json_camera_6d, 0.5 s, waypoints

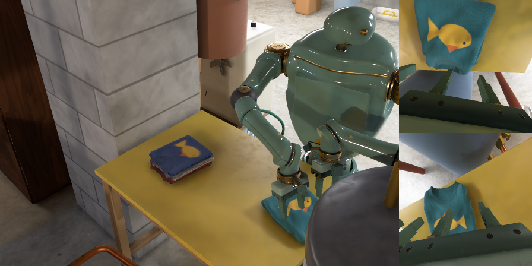R 296 243 1345, 19 86 47, -85 38 -36, 58. L 425 192 1412, 5 91 41, 87 -24 42, 58. Base. Camera 1098, -3 -82 -58
{"right": {"position": [0.296, 0.243, 1.345], "rotation": [0.486, 0.336, -0.807, -0.854, 0.379, -0.357], "gripper": 0.058}, "left": {"position": [0.425, 0.192, 1.412], "rotation": [-0.484, -0.336, 0.808, 0.873, -0.238, 0.425], "gripper": 0.058}, "base": [0.000, 0.000, 0.000]}

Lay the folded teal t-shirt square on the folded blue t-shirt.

{"right": {"position": [0.297, 0.262, 1.359], "rotation": [0.480, 0.317, -0.818, -0.850, 0.397, -0.346], "gripper": 0.051}, "left": {"position": [0.430, 0.209, 1.428], "rotation": [-0.484, -0.320, 0.814, 0.874, -0.225, 0.431], "gripper": 0.055}, "base": [0.000, 0.000, -0.001]}
